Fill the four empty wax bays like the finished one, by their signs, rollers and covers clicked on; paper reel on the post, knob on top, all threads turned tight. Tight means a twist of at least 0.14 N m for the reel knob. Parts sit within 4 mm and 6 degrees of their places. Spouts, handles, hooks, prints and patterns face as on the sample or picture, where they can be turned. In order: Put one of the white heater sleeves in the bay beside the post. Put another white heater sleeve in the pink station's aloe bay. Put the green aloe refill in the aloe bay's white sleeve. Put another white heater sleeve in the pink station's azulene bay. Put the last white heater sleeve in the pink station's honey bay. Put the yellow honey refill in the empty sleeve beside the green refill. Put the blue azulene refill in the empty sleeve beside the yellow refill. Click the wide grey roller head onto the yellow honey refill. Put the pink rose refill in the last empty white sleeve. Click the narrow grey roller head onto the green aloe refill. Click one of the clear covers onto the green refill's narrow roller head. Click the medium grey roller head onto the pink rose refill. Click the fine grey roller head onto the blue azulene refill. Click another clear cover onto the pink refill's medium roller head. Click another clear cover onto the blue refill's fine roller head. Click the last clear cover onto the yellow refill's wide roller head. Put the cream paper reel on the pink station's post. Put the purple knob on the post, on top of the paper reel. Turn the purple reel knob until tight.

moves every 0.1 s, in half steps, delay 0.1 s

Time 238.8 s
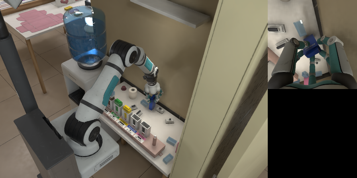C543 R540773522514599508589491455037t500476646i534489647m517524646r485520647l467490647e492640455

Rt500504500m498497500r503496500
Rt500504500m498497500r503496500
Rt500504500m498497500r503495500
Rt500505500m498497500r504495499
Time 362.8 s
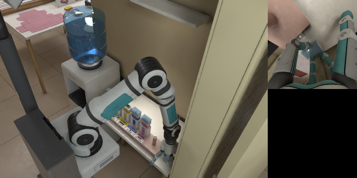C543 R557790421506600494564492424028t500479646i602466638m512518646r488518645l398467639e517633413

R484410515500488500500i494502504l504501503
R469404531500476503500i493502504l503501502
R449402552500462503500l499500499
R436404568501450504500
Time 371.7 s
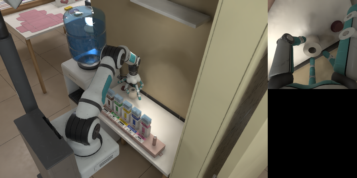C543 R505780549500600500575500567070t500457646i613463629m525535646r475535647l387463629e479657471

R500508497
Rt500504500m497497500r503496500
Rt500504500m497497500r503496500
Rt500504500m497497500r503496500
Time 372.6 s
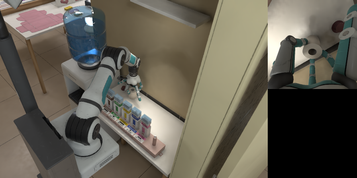C543 R506782550500600500575500567055t500464647i613463629m522529646r479528647l387463629e479658471

R501496494t500514495i493502506m493491496r507490495l506502505
R504484483i493502506l506502505
R511470466i494502505l506502505
R519444435i494502505l506502505
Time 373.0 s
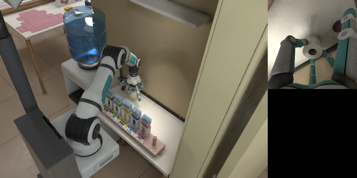C543 R506780547500600500574500567052t500466646i606465635m521528646r481527646l393466634e480656471

R528422408i494502505l506502504
R532408391500498500500l506502504
R536404383l507502504
R536400380497498500500l507502504
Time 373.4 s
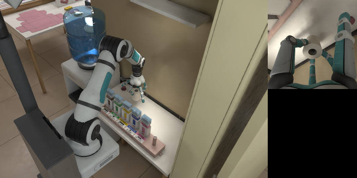C543 R512763527500600501574499567052t500466646i600467640m521528646r481527646l400468640e481637458

R536400380497498500500l507502504
R534402381l506502503
R536402380498498501500
R536404380l504501502
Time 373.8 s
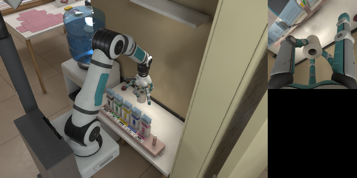C543 R520742501500600501573499568052t500466646i600467640m521528646r481527646l408470644e478617436

R536414380497498500500
R536436380
R537458381497498500500
R537484381
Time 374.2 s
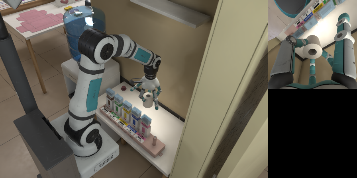C543 R527726475500600501572499569052t500466646i600467640m521528646r481527646l411471645e471606414

R536510380498498501500
R535540386
R533564395499498498500
R525578420
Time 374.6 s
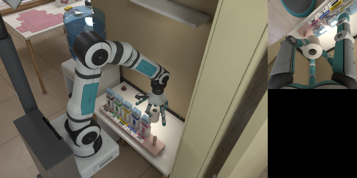C543 R535731450499600501571500570052t500466646i600467640m521528646r481527646l411471645e469604405

R517578448497498500500
R508566472
R502550490
R500528497
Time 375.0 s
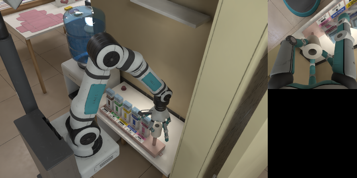C543 R538747440499600500570500571052t500466646i600467640m521528646r481527646l411471645e479607408

R499510498
R499502498m494491497r505490496
hold
hold
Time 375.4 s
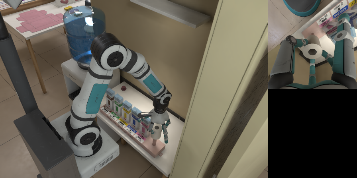C543 R538750441500600500570500571052t500466646i600467640m521528646r481527646l411471645e482608409

hold
R499502498
R499508498
R497516500503500500500
R499522498
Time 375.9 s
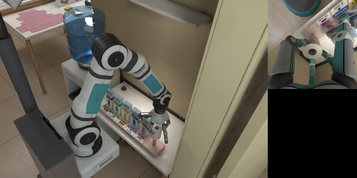C543 R538751441500600500570500571052t500466646i600467640m521528646r480527646l411471645e483609410

R499522496500500500500
R499518498
R499508498
hold
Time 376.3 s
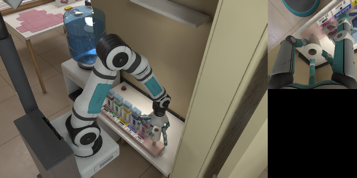C543 R538756441500600500570500571052t500466646i600467640m520528646r480527646l411471645e486610412

hold
hold
R499508498
R499520498
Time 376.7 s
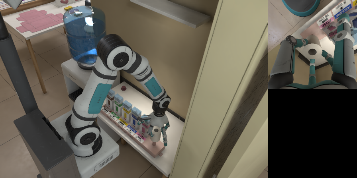C543 R537756441500600501570500571052t500466646i600467640m520528646r480527646l411471645e487611412

R502530499
R500540497
R499544498
R499542498
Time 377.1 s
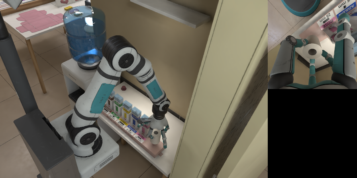C543 R537764441499600500570500571052t500466646i600467640m520528646r480527646l411471645e493615416

R499536498
R497528497
R497516497
R500508497t500509497m496493498r504493498
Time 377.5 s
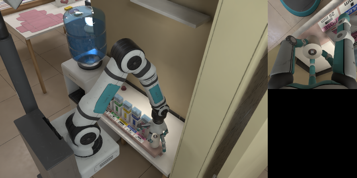C543 R538772441500600500570500571052t500466646i600467640m520528646r480527646l411471645e498618418

R500506497t500503499m499498499r501497499
R499504498t500499500m500501500r500501500
R499502498
Rt500499500m501501500r500501500
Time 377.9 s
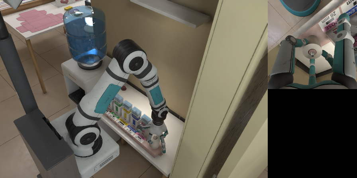C543 R538773441500600500570500571054t500465646i600467640m521529646r480528646l411471645e499619419

Rr499501500
Rt500497500m502502500r498502500
Rt500493500i504499497m504505500r495506500l492497496
Ri507498495l487496492
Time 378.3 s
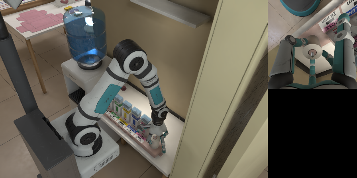C543 R538774441500600500570500571058t500463646i600467640m522530646r479530646l411471645e499619419

Rl487496492
R499496498i507498494l487496491
R499484498i506498495l489497492
R499472498i506498494l491497493
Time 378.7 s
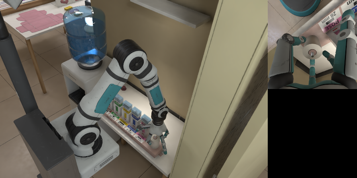C543 R538773441500600500570500571069t500457646i606466635m525534646r475535647l398467637e499619419

R499466498l494498495
R500466497
R500478497l498499498
Ri502499498
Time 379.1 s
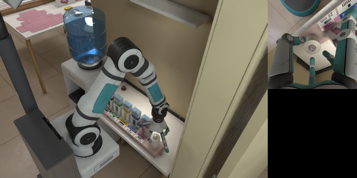C543 R538766441500600501570500571070t500457646i609465633m525534646r475535647l388464630e494615416

hold
hold
Ri504499496
Rt500493502i500500499m504506502r496505502l503501503
Rt500478505i492503506m513518504r487518504l512504510
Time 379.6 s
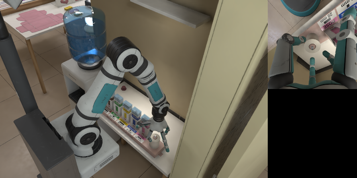C543 R538766441500600500570500571070t500457646i608465633m525534646r475535647l387463629e494615416

Rt500466503i483505510m522530502r478530502l521507514
Rt500463498i482506510m523532498r477532498l524508514
Rt500475496i486504506l517506509
Rt500485496
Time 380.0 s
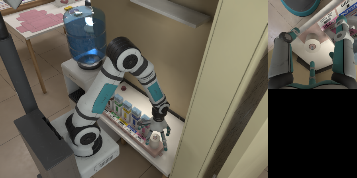C543 R538766441500600500570500571146t500420649i590471645m548566649r452566649l409470644e494615416

hold
Rr499502499
Rt500499500
R497496500t500505500i499501500m499499500r501499500l502500500
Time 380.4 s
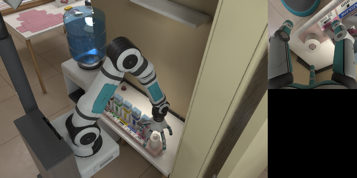C543 R538766441500600500570500571158t500410646i585472647m552572647r448572647l414472647e494615416

R490484510500496500500t500509500i495502500m497496500r503496500l505502500
R482468525500490500500t500512500i492503500m495493500r505493500l508502500
R468444549502484499500t500510500i490503500m494492500r506492500l509503500
R456422572502476499500t500508500i490503500m494492500r506492500l510503500
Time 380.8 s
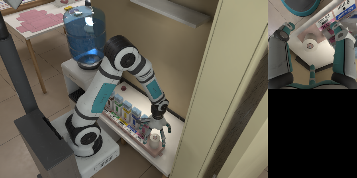C543 R536763444500600500568500574150t500418647i580474647m549568647r451568647l419474647e490613416

R447420587502472499500t500506500i490503500m494492500r506491500l510503500
R445432594502470499500t500504500i490503500m494491500r506491500l510503500
R446456596500470500500t500504500i490504500m494491500r506491500l511504500
R448480594500470500500t500505500i490504500m494491500r506491500l511504500
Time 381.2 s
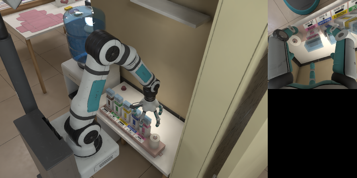C543 R525747462502600501551498586127t500428647i568478647m542558647r458558647l431478647e476608415

R451494597502470499500t500507500i490504500m493491500r507491500l511504500
R453498598503470500500t500508500i489503500m493491500r507491500l510503500
R455498596503470500500t500508500i489503500m493491500r507491500l511503500
R456498598502472499500t500508500i489503500m493491500r507491500l511503500
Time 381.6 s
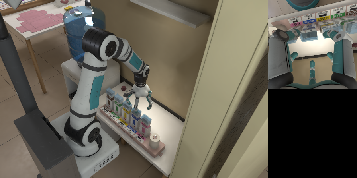C543 R514744485502600501530498595105t500435647i556482647m534547647r466547647l444482647e473609423

R457500600502472499500t500508500i489504500m493491500r507490500l511504500
R460500600502472499500t500509500i489504500m493490500r507490500l511504500
R462498599502472499500t500510500i488504500m493490500r507490500l512504500
R465500599502472499500t500511500i488504500m493490500r507490500l512504500
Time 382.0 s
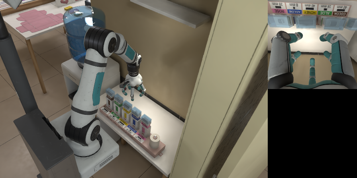C543 R504744510503600502506498600077t500447647i542487647m526535647r475535647l458486647e471617439

R467512602502472499500t500511500i488504500m493490500r507490500l512504500
R468528603502472499500t500511500i494502500m496495500r504495500l506502500
R471560604502472499500t500511500i494502500m496495500r504495500l506502500
R473586602500472497500t500511500
